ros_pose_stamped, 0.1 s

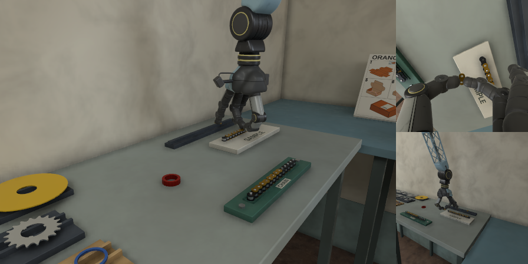R 652 -142 925, 1 0 -100, 91 -41 1, 5, tips 0 -16 158, 30 107 170, 0 13 160, -30 106 170. Camera 221 524 1159, 65 -70 -30, -74 -68 0
pose: {position: {x: 0.6520, y: -0.1421, z: 0.9249}, orientation: {x: 0.840, y: 0.542, z: 0.006, w: 0.003}}
gripper: {position: 0.0055}
thumb: {thumb_x: 0.0000, thumb_y: -0.0161, thumb_z: 0.1580}
index: {index_x: 0.0303, index_y: 0.1069, index_z: 0.1701}
middle: {middle_x: 0.0000, middle_y: 0.0127, middle_z: 0.1603}
ring: {ring_x: -0.0303, ring_y: 0.1058, ring_z: 0.1704}

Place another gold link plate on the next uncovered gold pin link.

pose: {position: {x: 0.5900, y: -0.1149, z: 0.9242}, orientation: {x: 0.787, y: 0.617, z: 0.002, w: 0.001}}
gripper: {position: 0.0000}
thumb: {thumb_x: 0.0000, thumb_y: -0.0129, thumb_z: 0.1566}
index: {index_x: 0.0303, index_y: 0.1019, index_z: 0.1725}
middle: {middle_x: 0.0000, middle_y: 0.0069, middle_z: 0.1575}
ring: {ring_x: -0.0303, ring_y: 0.1014, ring_z: 0.1729}
